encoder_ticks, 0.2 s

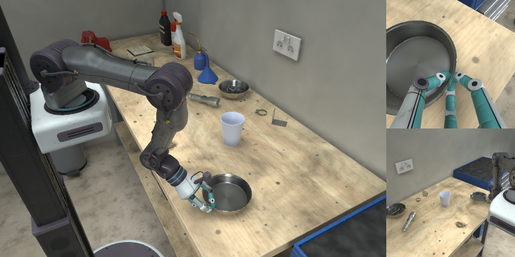R joints 46 87 117 -69 123, 332 -282 28, 49 -51 -71, -87 -30 -39, 0, tips 0 -9 123, 3 1 121, -4 3 120. Torso joints 875. Camera 63 -764 711, 34 74 -58, 90 -44 -3
2572,3042,3382,1259,3452,0,0,-9,123,3,1,121,-4,3,120,875

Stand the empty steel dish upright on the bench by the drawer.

2569,3043,3383,1259,3458,33,0,17,105,-23,-14,93,22,-12,95,875
